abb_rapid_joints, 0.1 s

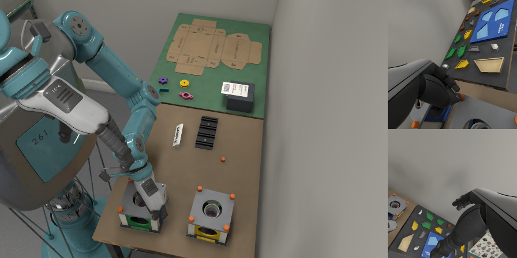R joints 120 32 -61 103 86 -115 68, 413 -138 592, 0 0 -100, 100 0 0, 96, tips 15 -12 123, 21 106 124, 4 106 125. L joints 41 13 -62 109 15 -84 44, 422 -21 141, 0 0 -100, -91 42 0, 2, tips 15 -39 124, 21 -57 125, 4 -56 125. Torso joints 390. Base. Camera 663 -356 997, -23 61 -76, 92 39 3
T_ROB_R: MoveAbsJ [120.2,31.5,-60.6,102.8,85.8,-115.0,67.9], vmax, fine, tool0;
T_ROB_R: g_MoveTo 96.0;
T_ROB_R: Set_thumb [15.0,-12.0,123.1];
T_ROB_R: Set_index [21.2,105.6,124.3];
T_ROB_R: Set_middle [4.0,106.3,125.3];
T_ROB_L: MoveAbsJ [40.7,13.4,-62.3,108.5,14.8,-84.5,43.6], vmax, fine, tool0;
T_ROB_L: g_MoveTo 2.5;
T_ROB_L: Set_thumb [15.3,-39.0,124.3];
T_ROB_L: Set_index [21.0,-57.3,125.4];
T_ROB_L: Set_middle [4.0,-55.7,124.8];
Set_torso [389.5];
Set_base [0.0,0.0,0.0];

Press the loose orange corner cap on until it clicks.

T_ROB_L: MoveAbsJ [39.9,13.6,-62.7,107.5,14.1,-83.0,43.6], vmax, fine, tool0;
T_ROB_L: g_MoveTo 0.0;
T_ROB_L: Set_thumb [15.3,-43.0,124.3];
T_ROB_L: Set_index [21.0,-52.3,125.4];
T_ROB_L: Set_middle [4.0,-51.7,124.8];
